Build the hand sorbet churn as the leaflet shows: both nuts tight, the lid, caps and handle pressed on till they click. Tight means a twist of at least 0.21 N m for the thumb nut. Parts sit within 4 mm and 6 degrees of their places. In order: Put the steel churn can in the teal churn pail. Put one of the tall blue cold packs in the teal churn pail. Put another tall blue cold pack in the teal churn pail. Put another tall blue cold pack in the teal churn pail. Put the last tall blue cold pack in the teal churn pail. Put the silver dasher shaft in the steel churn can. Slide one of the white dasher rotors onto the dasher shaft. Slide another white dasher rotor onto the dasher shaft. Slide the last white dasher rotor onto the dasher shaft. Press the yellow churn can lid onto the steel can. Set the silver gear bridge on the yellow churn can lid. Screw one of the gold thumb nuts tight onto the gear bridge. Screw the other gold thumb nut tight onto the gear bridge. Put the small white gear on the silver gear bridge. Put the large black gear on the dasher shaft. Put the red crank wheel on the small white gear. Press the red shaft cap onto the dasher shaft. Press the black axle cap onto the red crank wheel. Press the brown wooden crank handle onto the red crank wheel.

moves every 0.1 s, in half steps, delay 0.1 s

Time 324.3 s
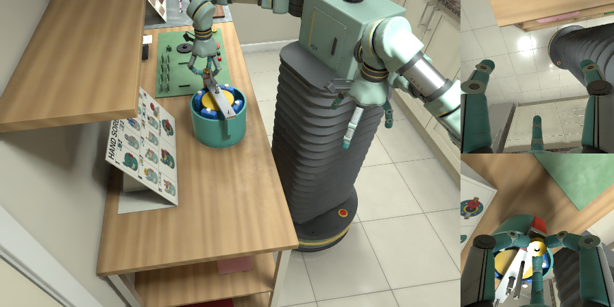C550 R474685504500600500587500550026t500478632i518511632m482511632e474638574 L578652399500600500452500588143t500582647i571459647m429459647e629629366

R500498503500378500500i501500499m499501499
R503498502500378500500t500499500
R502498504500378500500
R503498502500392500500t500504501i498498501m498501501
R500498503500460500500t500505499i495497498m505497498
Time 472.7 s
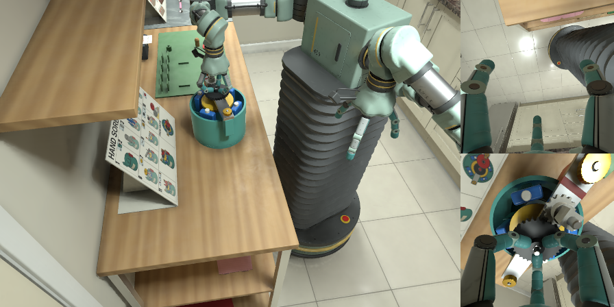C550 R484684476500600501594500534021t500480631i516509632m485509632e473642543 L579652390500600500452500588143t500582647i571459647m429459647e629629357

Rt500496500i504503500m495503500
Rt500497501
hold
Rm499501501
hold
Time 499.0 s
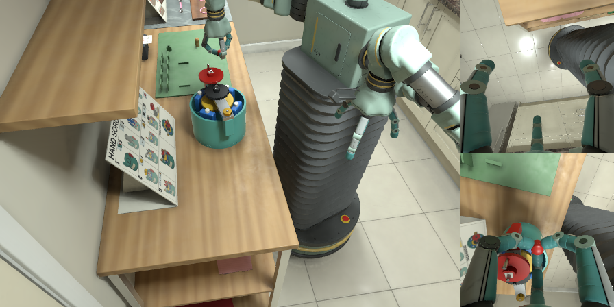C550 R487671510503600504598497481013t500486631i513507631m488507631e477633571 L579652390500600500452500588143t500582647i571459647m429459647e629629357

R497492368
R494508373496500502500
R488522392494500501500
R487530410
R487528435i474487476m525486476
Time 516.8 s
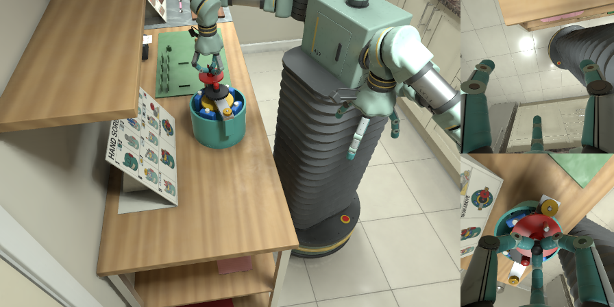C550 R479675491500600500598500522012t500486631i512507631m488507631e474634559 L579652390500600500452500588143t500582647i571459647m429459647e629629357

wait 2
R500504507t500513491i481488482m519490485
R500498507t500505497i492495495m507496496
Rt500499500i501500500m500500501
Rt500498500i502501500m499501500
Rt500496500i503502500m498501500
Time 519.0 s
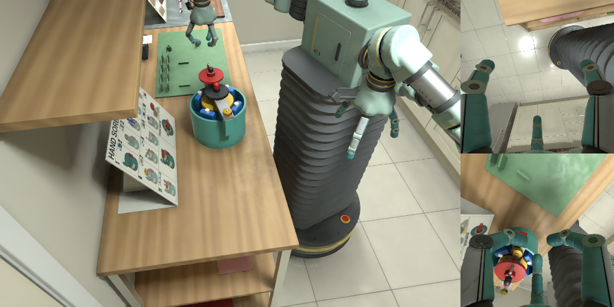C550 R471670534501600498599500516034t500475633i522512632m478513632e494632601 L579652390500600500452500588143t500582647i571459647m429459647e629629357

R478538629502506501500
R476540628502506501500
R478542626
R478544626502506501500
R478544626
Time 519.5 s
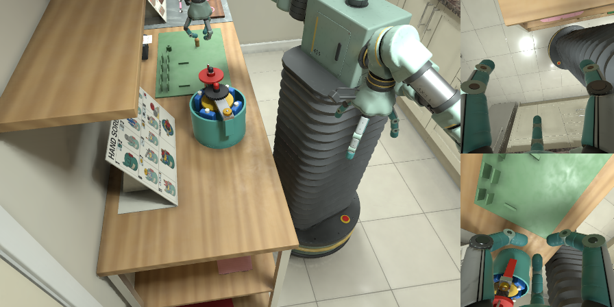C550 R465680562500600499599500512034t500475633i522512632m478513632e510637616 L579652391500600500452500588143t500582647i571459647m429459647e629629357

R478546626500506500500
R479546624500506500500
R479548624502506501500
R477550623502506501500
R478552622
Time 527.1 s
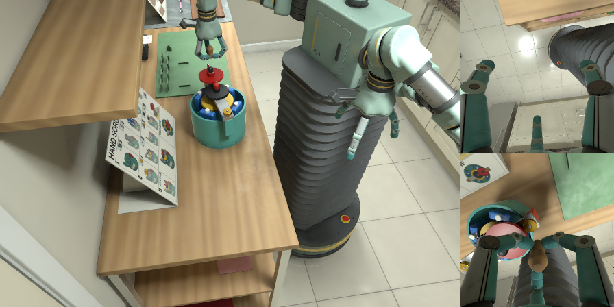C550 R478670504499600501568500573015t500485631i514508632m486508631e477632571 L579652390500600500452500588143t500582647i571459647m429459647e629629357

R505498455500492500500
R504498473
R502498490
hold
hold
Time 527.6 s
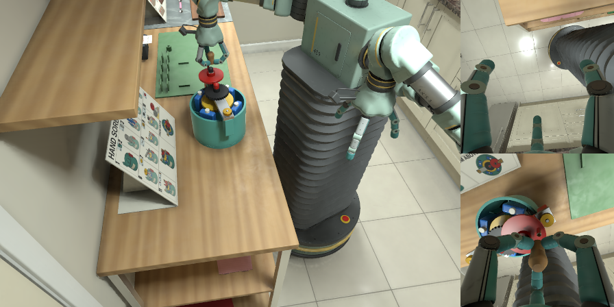C550 R479670497499600501566500576015t500485631i514508632m486508631e475631564 L579652390500600500452500588143t500582647i571459647m429459647e629629357

hold
hold
R502500504
R501500506
hold
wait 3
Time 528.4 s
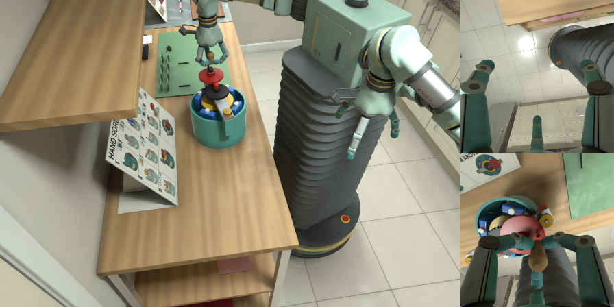C550 R479671498499600501566500576015t500485631i514508632m486508631e476631565 L579652390500600500452500588143t500582647i571459647m429459647e629629357

R493500503
R487502505t500516488i477486476m524487478
R483502507
R485502507500500503500
R491502506
R498504503
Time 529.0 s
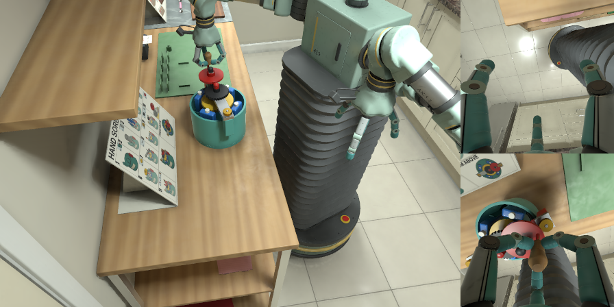C550 R476671498499600501566500576015t500485631i514507632m486508631e476631565 L579652390500600500452500588143t500582647i571459647m429459647e629629357

R500506503
R503506502
R500506503
R500506503
hold
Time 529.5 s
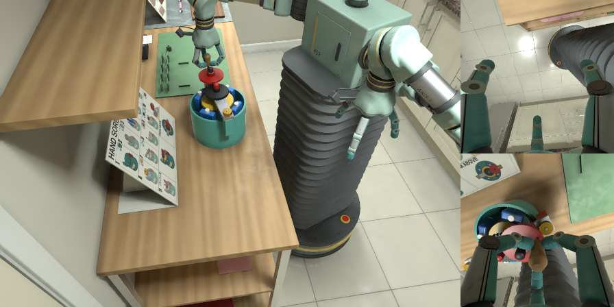C550 R475673499498600502565500576015t500485631i514507632m486508631e476632566 L579652390500600500452500588143t500582647i571459647m429459647e629629357

hold
hold
R503504502
R503510502
R503514502
R502514501
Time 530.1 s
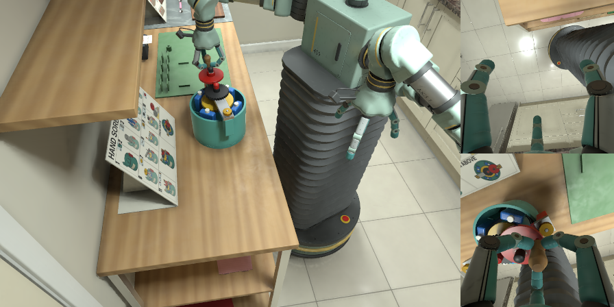C550 R475675499498600502565500576015t500485631i514507632m486508631e476634566 L579652390500600500452500588143t500582647i571459647m429459647e629629357

R502514501
R502514501
R502514501
R500512503
hold
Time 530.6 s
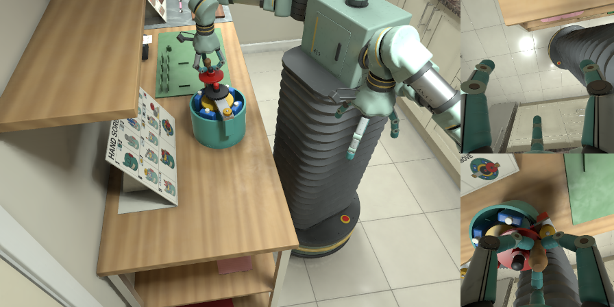C550 R475678499498600501565500576015t500485631i514507632m486508631e476636566 L579652390500600500452500588143t500582647i571459647m429459647e629629357

hold
hold
R500502503t500513492i481488483m519490485
R502498504t500504497i493495495m507496495
Rt500499500i501500500m500500501
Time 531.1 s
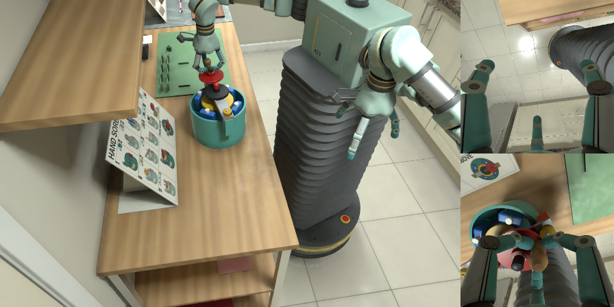C550 R475678499498600501565500576015t500485631i514507632m486508631e476636566 L579653390500600500452500588143t500582647i571459647m429459647e629629357

Rt500498500i502501500m498501500
R502498501t500496500i503502500m497502500
Rt500496500i503503500m497502500
R502496501t500487502i510507501m489506501
Rt500486503i512507502m487508503
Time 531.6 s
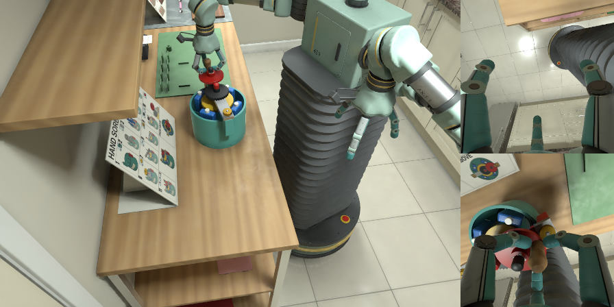C550 R475678499498600501565500576027t500478632i519511632m481511632e476635566 L579652390500600500452500588143t500582647i571459647m429459647e629629357

Rt500489502
Rt500494501i505503501m492505502
Rt500496501m494504502
R502498501
R502488501498500499500m496503502
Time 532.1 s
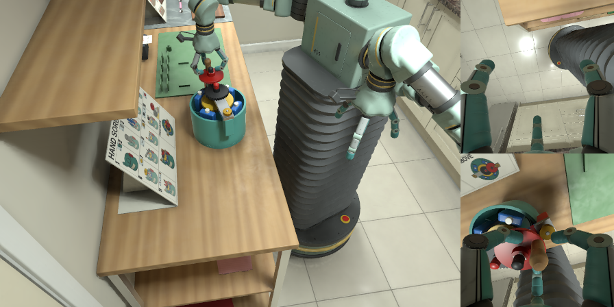C550 R475677499498600501565500576050t500467634i528516634m470517633e476635566 L579652390500600500452500588143t500582647i571459647m429459647e629629357

R503472502m497502502
R502450501498500499500
R502434504500500497500t500501500m503498499
R504430512500500493500
R507434525499500487500
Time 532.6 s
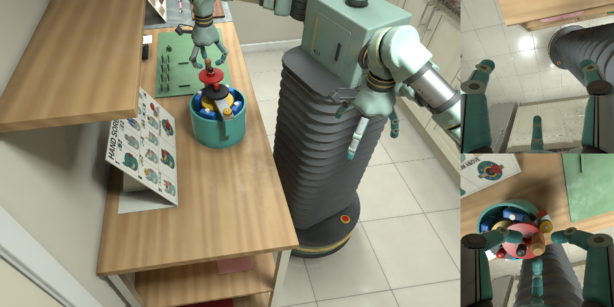C550 R475668499500600501565499576051t500466634i528516634m470518634e476629566 L579652390500600500452500588143t500582647i571459647m429459647e629629357

R516444548500500483500
R525452566502500480500
R540466586504500481500
R553476598503500485500
R568490601502500497500
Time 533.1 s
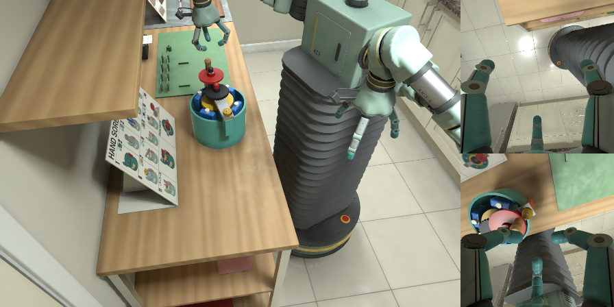C550 R481658513513599502565490575050t500467634i528516634m471517634e481624578 L579652390500600500452500588143t500582647i571459647m429459647e629629357

R575498594500500507500
R576506580499500516500
R567510564496500519500
R554510545497500518500
R539508532498500513500
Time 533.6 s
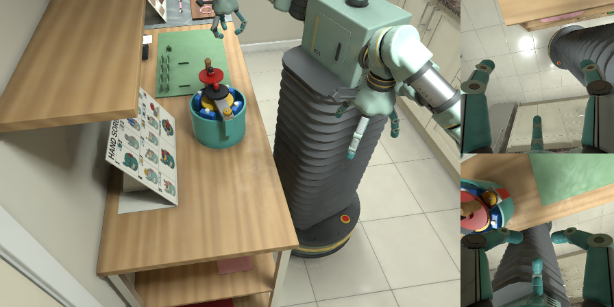C550 R496660530503600500565498576050t500467634i528516634m471517634e490627595 L579652391500600500452500588143t500582647i571459647m429459647e629629357

R523504519
hold
hold
hold
hold
hold
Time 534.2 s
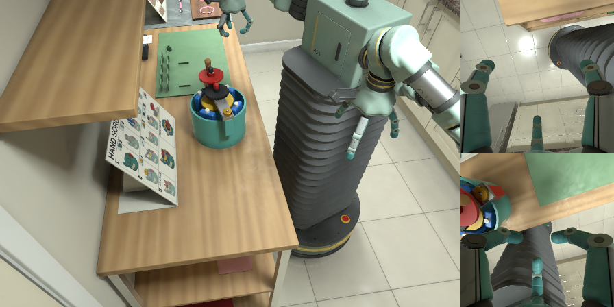C550 R498660532500600500565500576050t500467634i528516634m471517634e492627597 L579652390500600500452500588143t500582647i571459647m429459647e629629357

R503498500e493508493
R503496500e493506493
hold
hold
hold
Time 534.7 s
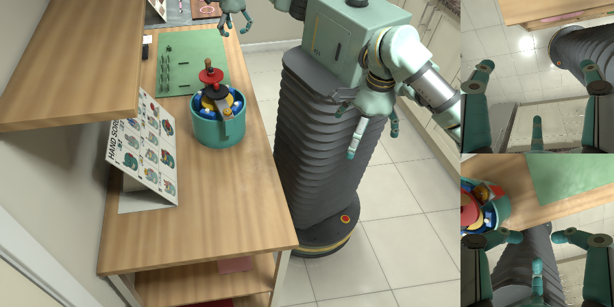C550 R498660532500600500565500576050t500467634i528516634m471517634e491628596 L579652390500600500452500588143t500582647i571459647m429459647e629629357

hold
hold
hold
hold
hold
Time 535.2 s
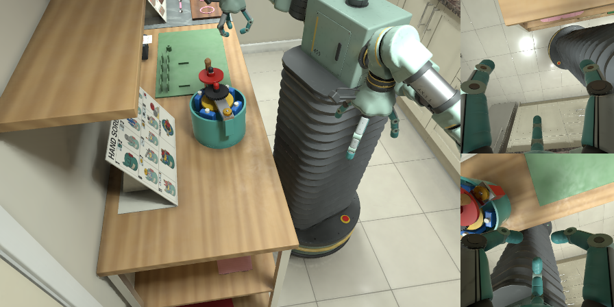C550 R498660532500600500565500576050t500467634i528516634m471517634e491628596 L579652390500600500452500588143t500582647i571459647m429459647e629629357

hold
hold
hold
hold
hold
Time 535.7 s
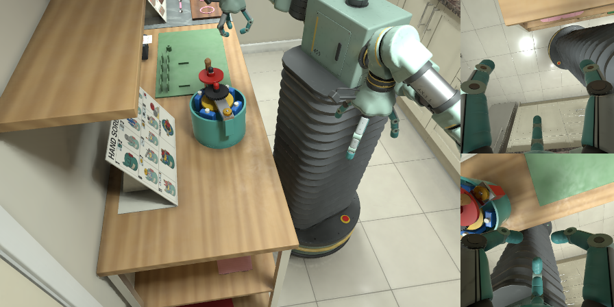C550 R498660532500600500565500576050t500467634i528516634m471517634e491628596 L579652390500600500452500588143t500582647i571459647m429459647e629629357

done
